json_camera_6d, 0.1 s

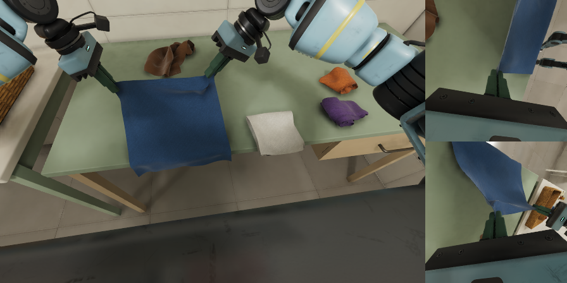R -5 -188 476, -63 49 61, -62 15 -77, 2. L -275 -152 484, 26 48 84, 15 84 -52, 2. Base. Head -8 58. Camera 1282, 0 -53 -85
{"right": {"position": [-0.005, -0.188, 0.476], "rotation": [0.465, 0.860, -0.208, -0.622, 0.151, -0.768], "gripper": 0.002}, "left": {"position": [-0.275, -0.152, 0.484], "rotation": [0.954, -0.262, -0.149, 0.149, 0.839, -0.523], "gripper": 0.002}, "base": [0.000, 0.000, 0.000], "head": [-0.140, 1.014]}

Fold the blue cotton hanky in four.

{"right": {"position": [-0.008, -0.192, 0.495], "rotation": [0.430, 0.867, -0.251, -0.649, 0.104, -0.753], "gripper": 0.000}, "left": {"position": [-0.277, -0.156, 0.503], "rotation": [0.954, -0.260, -0.149, 0.148, 0.841, -0.521], "gripper": 0.000}, "base": [0.000, 0.000, 0.000], "head": [-0.139, 1.012]}
